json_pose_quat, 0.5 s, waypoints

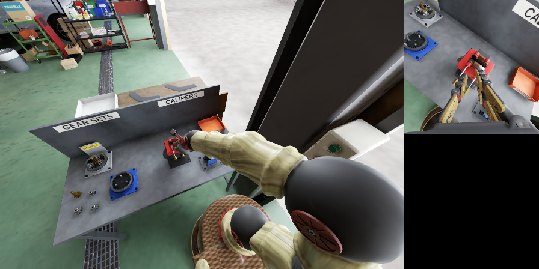R 496 157 271, 54 24 -81, 64 -74 21, 22. Camera 44 168 928, 58 -20 -79, -32 -95 0
{"arm": {"position": [0.496, 0.157, 0.271], "rotation": [0.010, -0.879, -0.361, -0.310], "gripper": 0.022}}

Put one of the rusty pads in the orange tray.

{"arm": {"position": [0.525, 0.166, 0.287], "rotation": [0.007, -0.790, -0.599, -0.132]}}
